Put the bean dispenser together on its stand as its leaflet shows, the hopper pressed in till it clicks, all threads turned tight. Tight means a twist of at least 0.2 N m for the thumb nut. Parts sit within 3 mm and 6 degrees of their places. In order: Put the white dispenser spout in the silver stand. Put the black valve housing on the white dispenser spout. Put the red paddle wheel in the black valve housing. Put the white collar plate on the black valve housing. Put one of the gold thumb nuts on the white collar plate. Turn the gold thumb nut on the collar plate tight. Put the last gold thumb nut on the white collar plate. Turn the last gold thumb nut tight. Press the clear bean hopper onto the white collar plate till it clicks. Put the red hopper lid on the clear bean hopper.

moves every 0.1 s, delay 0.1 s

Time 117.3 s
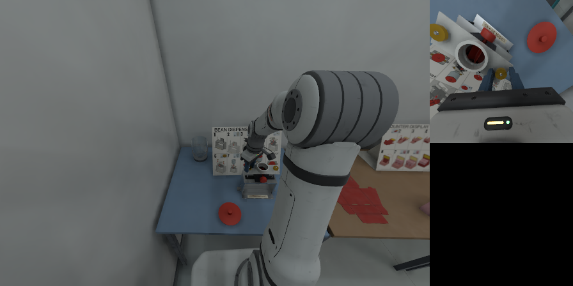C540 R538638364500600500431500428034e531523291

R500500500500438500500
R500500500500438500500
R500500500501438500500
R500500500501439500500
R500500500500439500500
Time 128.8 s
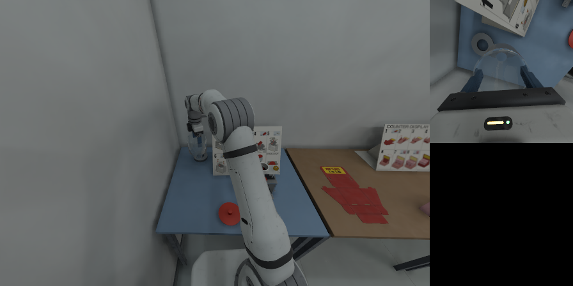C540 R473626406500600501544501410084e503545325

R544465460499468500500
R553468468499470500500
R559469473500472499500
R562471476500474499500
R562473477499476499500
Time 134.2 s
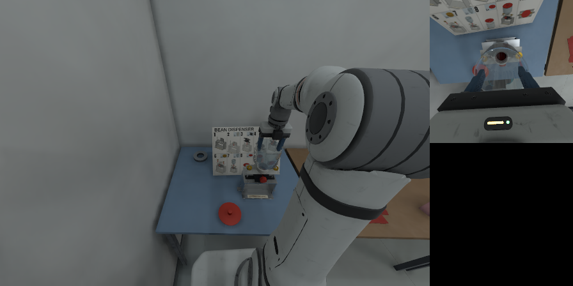C540 R554606364500600500600500495074e532520278

R500483500
R494474493499499500469
R483469479497499500500
R471476465495498500500
R461492455493497500500
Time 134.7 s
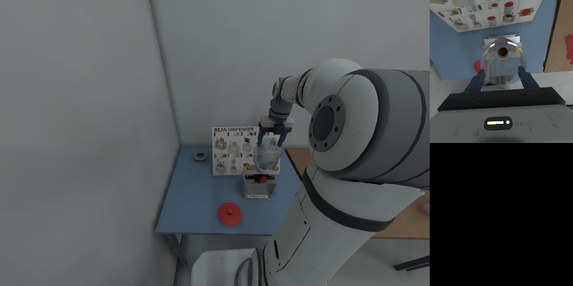C540 R551597360500600498600500496071e530519273

R459515455492497500500
R461535461492497500500
R467550470493497500500
R472559478495498500500
R476563482496499501500
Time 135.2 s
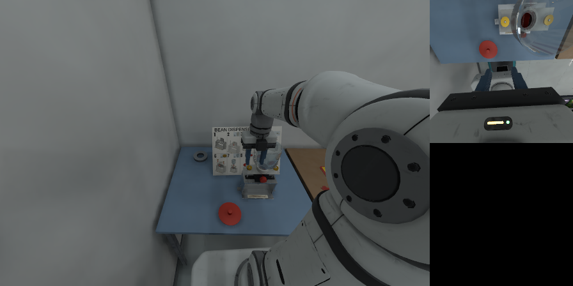C540 R531607341501599486600499501043e528518261

R479565485497499501500
R481565487
R481565489499500500500
R482563489499500500500
R484561490499499501500
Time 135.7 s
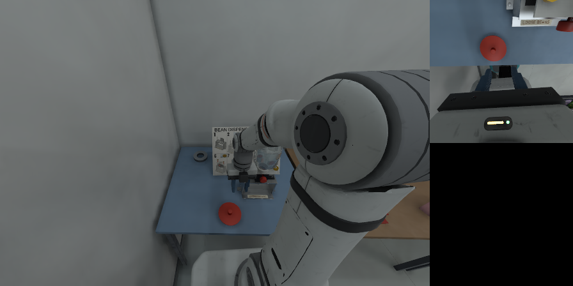C540 R520641333501598481600499503043e526520277

R488552492499499501500
R491538495
R494524497
R497514498
R499508499
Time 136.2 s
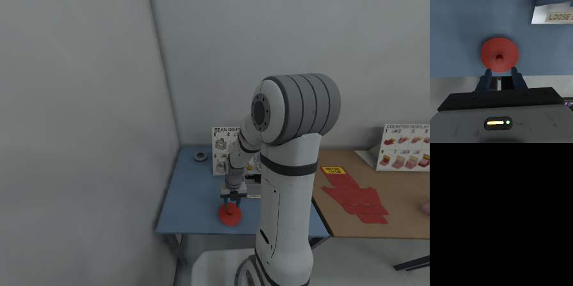C540 R514665329501598479600500504043e521526298

R500505500
R500503500
R500502500
hold
hold
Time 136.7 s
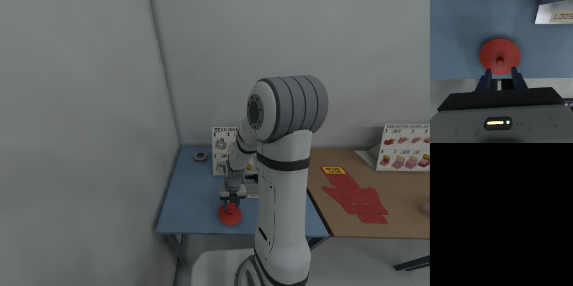C540 R513668329501598479600500504043e520527301

hold
R499512500
R498524501
R498529501
R500524501
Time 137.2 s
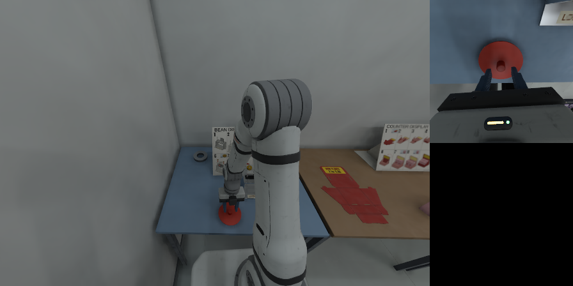C540 R513674330501598479600500504043e519530306

R501514499
hold
hold
R500500500500500500460
R500500500500500500460
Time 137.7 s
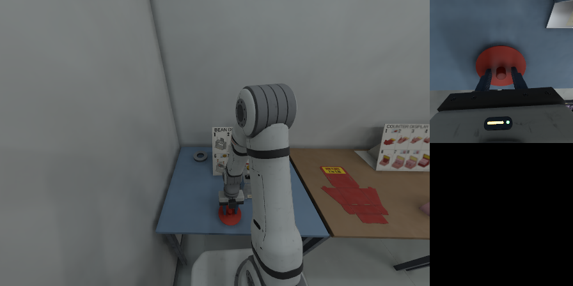C540 R513679330501598479600500504043e517534314

R500500500500500500460
R500500500500500500460
hold
hold
hold
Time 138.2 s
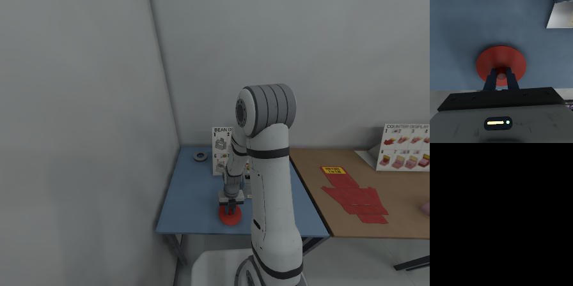C540 R513679330501598479600500504020e517534314

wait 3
R500488500
R500474500
R501456501
R503443502
R506435504
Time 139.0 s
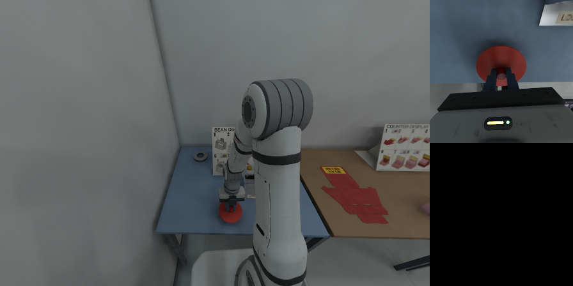C540 R513669330501598480600500504020e520528303

R509433505
R511432507
R512432509
R514433510
R515434511
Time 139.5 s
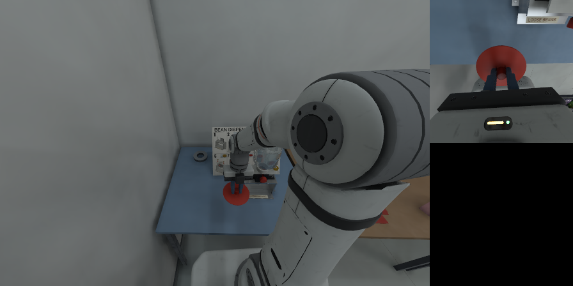C540 R518635333501598480600500504020e526519273

R517435512
R518435513499501500500
R522437517499503500500
R526443522499505499500
R535460533499505499500
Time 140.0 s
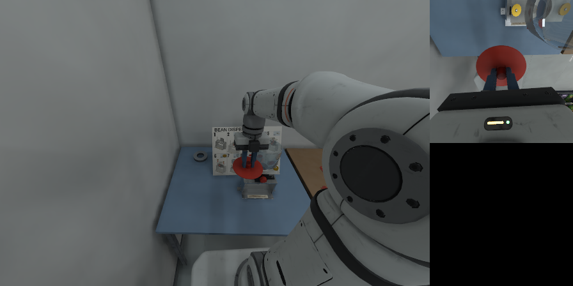C540 R527601339500598479600501502020e528518262

R542478542499504500500
R546494546
R543502543500501499500
R533507533
R522510522
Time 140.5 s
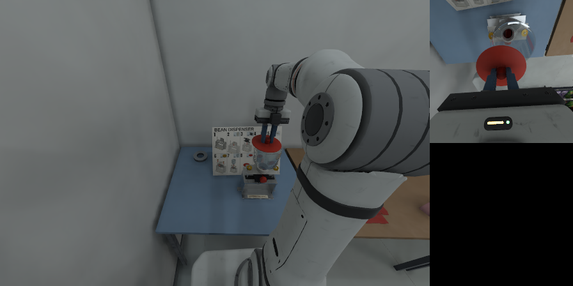C540 R548589358499598478600500496020e531520281

R511511511
R504509504
R500506501
R500503501
R500502501
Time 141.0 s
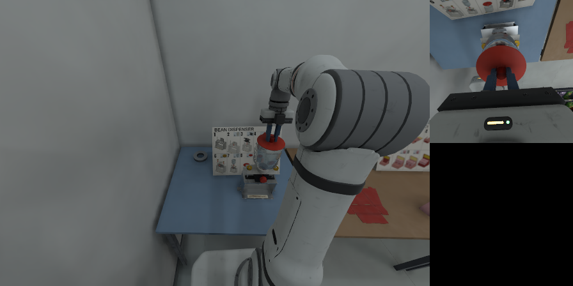C540 R554594364499598478600500495020e534522287

hold
hold
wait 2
R500504498501500500500
R500507497
R500508497501500501500
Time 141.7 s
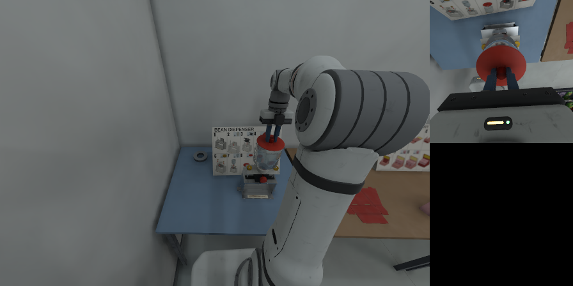C540 R554595364499598479600500496020e534522287

R500508499
R500507500
R500506500
hold
R500501500
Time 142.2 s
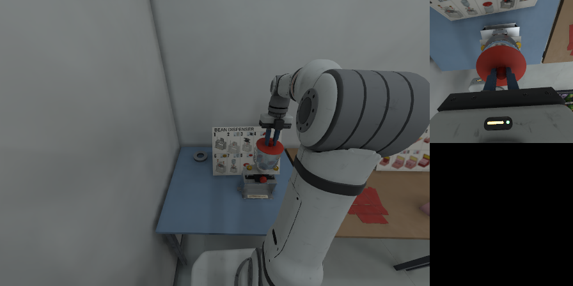C540 R554599363499598480600501495020e534522287

hold
hold
R500501500500500500513
hold
hold
hold
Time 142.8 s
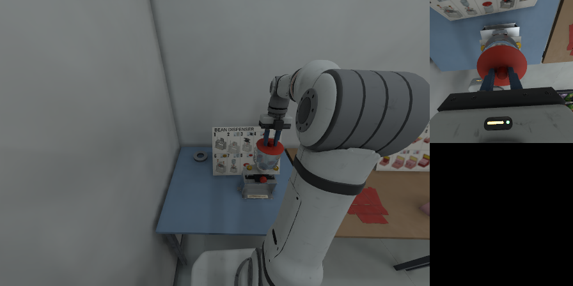C540 R554599363499598480600500496033e534522287

R501495500
R501484500
R499469495
R497456486
R495454473
